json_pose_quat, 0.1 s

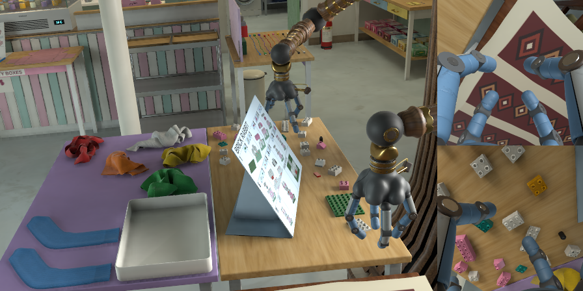R 538 -178 132, 1 0 -100, 98 19 1, 61, tips 0 -40 179, 146 0 158, 0 41 179, -146 0 158. L 449 692 160, 0 0 -100, -99 15 0, 60, tips 0 40 179, 40 0 179, 0 -40 179, -40 0 179. Base. Camera 858 1739 909, -2 -91 -41, -99 6 -8
{"right": {"position": [0.538, -0.178, 0.132], "rotation": [0.004, 0.635, 0.773, 0.001], "gripper": 0.061, "thumb": [0.000, -0.040, 0.179], "index": [0.146, 0.000, 0.158], "middle": [0.000, 0.041, 0.179], "ring": [-0.146, 0.000, 0.158]}, "left": {"position": [0.449, 0.692, 0.160], "rotation": [0.000, -0.652, 0.758, 0.001], "gripper": 0.060, "thumb": [0.000, 0.040, 0.179], "index": [0.040, 0.000, 0.179], "middle": [0.000, -0.040, 0.179], "ring": [-0.040, 0.000, 0.179]}, "base": [0.000, 0.000, 0.000]}

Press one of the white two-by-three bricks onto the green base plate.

{"right": {"position": [0.548, -0.190, 0.119], "rotation": [0.004, 0.648, 0.761, 0.001]}, "left": {"rotation": [-0.001, -0.652, 0.758, 0.001]}}
